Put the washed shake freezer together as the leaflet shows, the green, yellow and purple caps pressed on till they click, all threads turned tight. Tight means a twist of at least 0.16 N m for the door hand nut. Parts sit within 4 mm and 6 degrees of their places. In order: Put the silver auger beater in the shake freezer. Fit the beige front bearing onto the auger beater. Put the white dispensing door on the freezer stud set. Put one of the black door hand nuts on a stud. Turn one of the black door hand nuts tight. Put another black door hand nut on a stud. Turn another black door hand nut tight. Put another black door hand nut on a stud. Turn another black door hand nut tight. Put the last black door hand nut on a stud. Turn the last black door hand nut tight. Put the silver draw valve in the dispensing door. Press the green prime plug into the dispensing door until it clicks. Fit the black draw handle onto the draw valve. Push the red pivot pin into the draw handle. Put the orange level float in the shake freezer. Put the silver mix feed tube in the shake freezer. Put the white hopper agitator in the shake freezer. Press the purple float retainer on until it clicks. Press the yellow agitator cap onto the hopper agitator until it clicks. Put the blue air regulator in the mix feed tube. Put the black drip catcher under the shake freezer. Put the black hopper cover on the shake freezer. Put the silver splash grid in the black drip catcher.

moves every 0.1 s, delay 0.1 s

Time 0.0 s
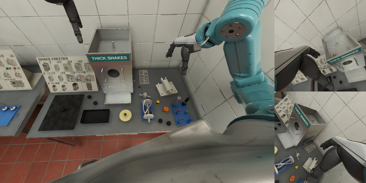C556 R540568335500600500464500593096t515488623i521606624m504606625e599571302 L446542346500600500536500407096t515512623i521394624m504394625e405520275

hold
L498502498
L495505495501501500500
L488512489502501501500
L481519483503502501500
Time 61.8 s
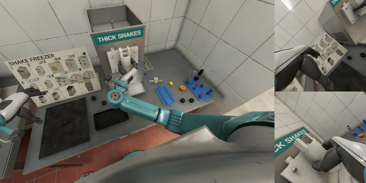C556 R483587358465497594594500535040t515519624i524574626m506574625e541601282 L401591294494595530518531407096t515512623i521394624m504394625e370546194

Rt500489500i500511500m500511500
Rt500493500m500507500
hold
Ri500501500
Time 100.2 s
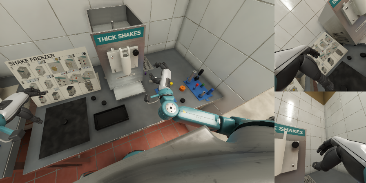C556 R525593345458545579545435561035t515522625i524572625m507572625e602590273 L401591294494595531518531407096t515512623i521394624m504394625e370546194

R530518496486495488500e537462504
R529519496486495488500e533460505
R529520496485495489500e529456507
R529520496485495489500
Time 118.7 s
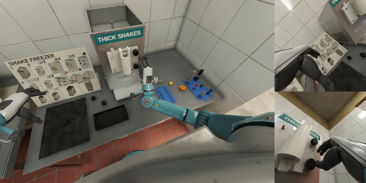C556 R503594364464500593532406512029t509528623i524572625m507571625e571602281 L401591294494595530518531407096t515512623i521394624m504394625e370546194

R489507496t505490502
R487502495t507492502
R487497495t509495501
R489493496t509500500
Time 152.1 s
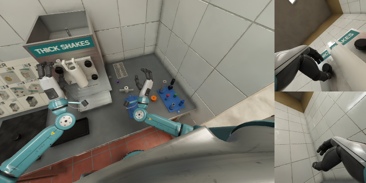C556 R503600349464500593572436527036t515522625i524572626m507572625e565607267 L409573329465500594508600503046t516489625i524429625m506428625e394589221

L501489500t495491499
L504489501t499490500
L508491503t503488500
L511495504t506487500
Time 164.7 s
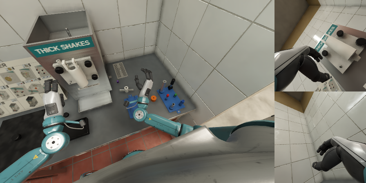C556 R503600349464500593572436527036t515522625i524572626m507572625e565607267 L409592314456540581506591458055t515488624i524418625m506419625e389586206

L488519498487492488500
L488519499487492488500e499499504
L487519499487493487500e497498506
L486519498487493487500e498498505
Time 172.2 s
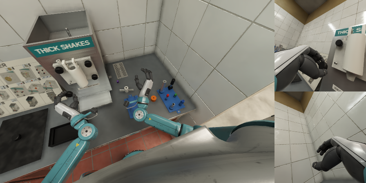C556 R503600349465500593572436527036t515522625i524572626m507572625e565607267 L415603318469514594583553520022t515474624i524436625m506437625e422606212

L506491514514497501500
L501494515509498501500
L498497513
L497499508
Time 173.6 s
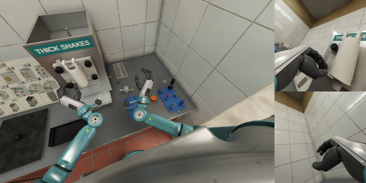C556 R503600349464500593572436527036t515522625i524572626m507572625e565607267 L413600328466500594581550530022t515474624i524436625m506437625e426606224

L499500503
hold
hold
Lt502483495i498509497
hold
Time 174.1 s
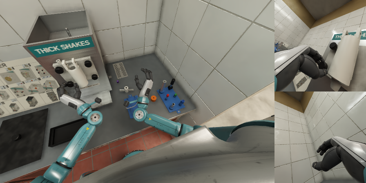C556 R503600349464500593572436527036t515522625i524572626m507572625e565607267 L413600329466500594581550530022t515474624i524436625m506437625e426606225

L499500502
L498500504500500502500
L499500504495500516500
L499500502489500532500
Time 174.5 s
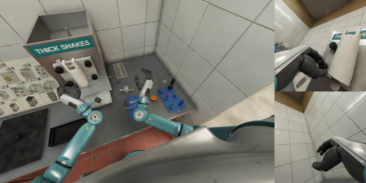C556 R503600349464500593572436527036t515522625i524572626m507572625e565607267 L413600330465500594579553529022t516474624i524436625m506437625e424605226

L499500502485500540500
L499500502485500541500
L500501501485500541500
L499501501486500539500
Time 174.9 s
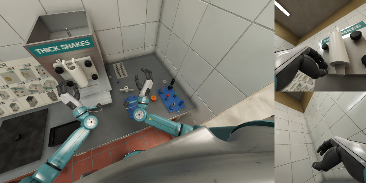C556 R503600349464500593572436527036t515522625i524572626m507572625e565607267 L412600330465500594537592514022t517473624i524436625m506437625e413601224

L499501502491500525500
L500501501496500509500
hold
Lt499484496
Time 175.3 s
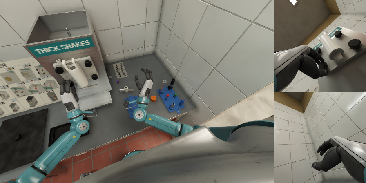C556 R503600349464500593572436527036t515522625i524572626m507572625e565607267 L413600330465500594509600504022t517473624i524435625m506437625e408599222

Lt499488497i499508498m500506498
Lt500496499i500503499m500502499
Lt501500500i500499500m500499500
Lt500501500i500499500m500499500
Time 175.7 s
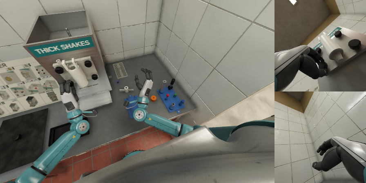C556 R503600349464500593572436527036t515522625i524572626m507572625e565607267 L413600330465500594509600504025t517474624i524434625m507435625e408599222

Lt500502500i500498500m500498500
Lt500503500i500498500m500498500
Lt500504500i500496500m500496500
Lt500502500
Lm500497500
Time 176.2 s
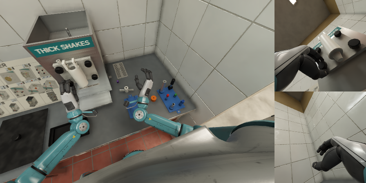C556 R503600349464500593572436527036t515522625i524572626m507572625e565607267 L412600330465500594509600503031t517477624i524430625m507432625e408599222

Lt499500500m500497500
L500499500
L500495499i500499500
L500490497t499500500m500499500
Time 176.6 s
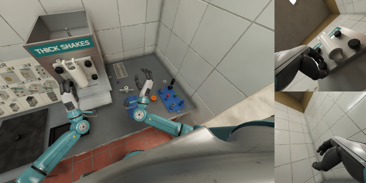C556 R503600349464500593572436527036t515522625i524572626m507572625e565607267 L413599330465500594509600503034t516478624i524429625m507429625e408599222

L497490495
L493491496t499498500
L491491496
L493489497t498491499
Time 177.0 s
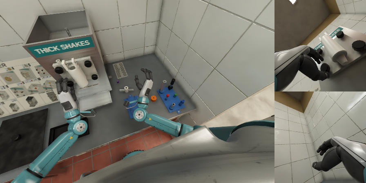C556 R503600349464500593572436527036t515522625i524572626m507572625e565607267 L411596328465501594509600503043t516486625i524428625m507428625e405598219

L498487499t499489499
L503487501t502487499
L508490502t505488499
L512494504t508489499
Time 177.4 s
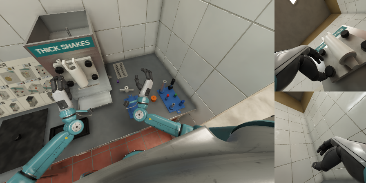C556 R503600349464500593572436527036t515522625i524572626m507572625e566607267 L410591328465500594508600503036t509480624i524428625m507428625e404597218

L514499505t509494500
L513504506t509500501
L510509505t507505501
L506512503t504509502
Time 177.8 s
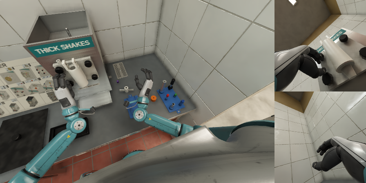C556 R503600349464500593572436527036t515522625i524572626m507572625e565607267 L414590330465499594508600504024t517467623i524428625m507428625e407599221

L502514502t501511502
L498515500t498513502
L493513499t494515502
L488510498t492515502
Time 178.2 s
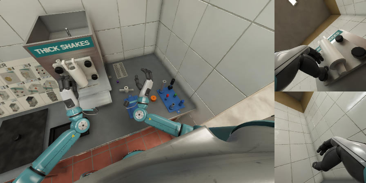C556 R502600349464500593572436527036t515522625i524572626m507572625e565607267 L415595330466499594509600504029t525472623i524428625m507428625e408599221

L486505496t491512501
L486499496t490505500
L489494497t490499499
L493491498t491494499
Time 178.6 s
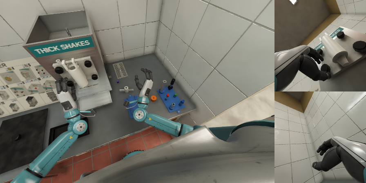C556 R503600349464500593572436527036t515522625i524572626m507572625e565607267 L411596328465500594509600503046t518489625i524428625m507428625e405598219

L498489499t494491499
L502489500t498489499
L507492502t502489500
L510494504t505489500
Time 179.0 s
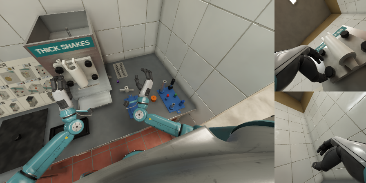C556 R503600349464500593572436527036t515522625i524572626m507572625e565607267 L410592328465500594508600503042t506485624i524428625m507428625e404598219

L513498505t509490500
L514502505t511493500
L513508505t512499501
L509513505t511506502
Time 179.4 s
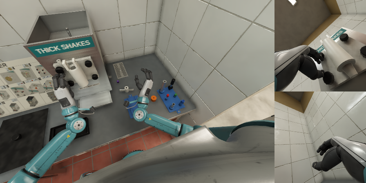C556 R503600349464500593572436527036t515522625i524572626m507572625e565607267 L414590330465499594508600504024t510467622i524428625m507428625e406599221

L502515503t509511503
L497515501499500500500t505515503
L492513500t500517503
L489510498t496517503
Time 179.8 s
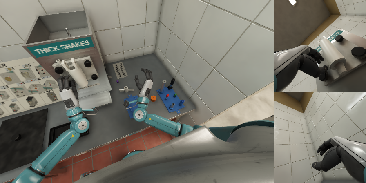C556 R502600349464500593572436527036t515522625i524572626m507572625e565607267 L415595330465500594508600503027t525470623i524428625m507428625e407599221

L487505497t495514502
L486500496t493508501
L489495497t492502500
L492491498t491497500
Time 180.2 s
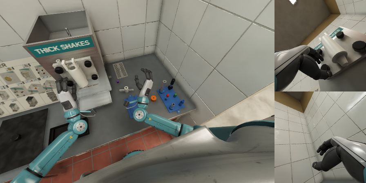C556 R503600349464500593572436527036t515522625i524572626m507572625e565607267 L411596329465500594508600503046t524489625i524428625m507428625e405598220

L497489499t490492499
L501488500t490487499
L506489502t495484498
L510492504t501483499
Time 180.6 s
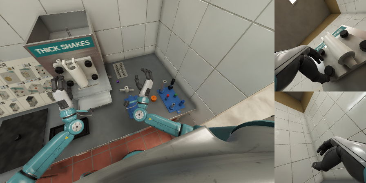C556 R503600349464500593572436527036t515522625i524572626m507572625e566607267 L410591328465500594508600503044t506487624i524428625m507428625e404597219

L513497505t506485499
L514503505t509489500
L513509505t510495500
L509513504t510503502
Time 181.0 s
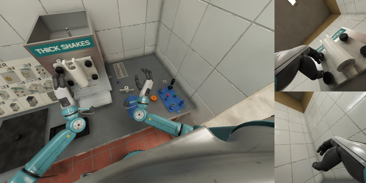C556 R503600349464500593572436527036t515522625i524572626m507572625e565607267 L414590330465499593508600503024t507467621i524428625m507428625e406599221

L503515503t510509503
L498515501t508515504
L494514500t504519504
L490513499t499522504
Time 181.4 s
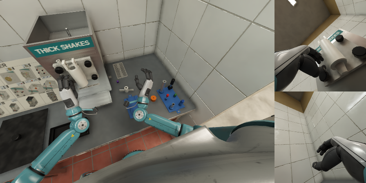C556 R502600349464500593572436527036t515522625i524572626m507572625e565607267 L415594330465499594508600504020t523463621i524428625m507428625e407599222

L486508498t495523504
L484503497t490520502
Lt488511501
Lt488502500
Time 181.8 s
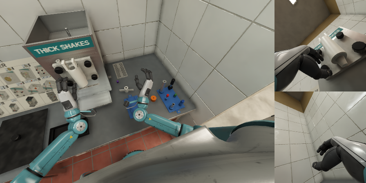C556 R503600349464500593572436527036t515522625i524572626m507572625e565607267 L411596329465500594509600503047t524490625i524428625m507428625e406598220

Lt490496500
L500501500t497491499
Lt500490499
Lt503491499
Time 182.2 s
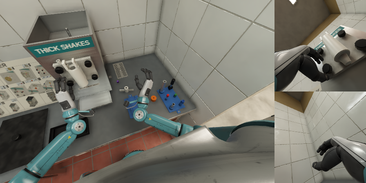C556 R503600349464500593572436527036t515522625i524572626m507572625e565607267 L410596329465500594508600503043t513486625i524428625m507428625e405598220

Lt503491500
L500500500t503491500
Lt503491499
Lt503490499
